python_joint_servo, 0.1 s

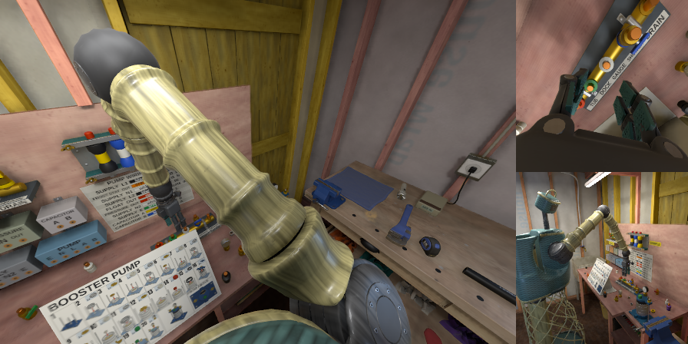R joints 128 -6 -4 102 14 -27 68, 747 -211 147, 0 0 -100, -98 -19 0, 56. Torso joints 756. Base. Head -49 35. Camera 107 -66 821, 53 -62 -58, -76 -65 0
arm.servo_j([2.227, -0.099, -0.068, 1.773, 0.250, -0.471, 1.195])
arm.gripper.move(0.056)
torso.move(0.756)
base.move(0.000, 0.000, 0.000)
head.move(-0.859, 0.618)

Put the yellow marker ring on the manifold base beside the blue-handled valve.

arm.servo_j([2.265, -0.057, -0.139, 1.825, 0.300, -0.477, 1.301])
head.move(-0.858, 0.619)
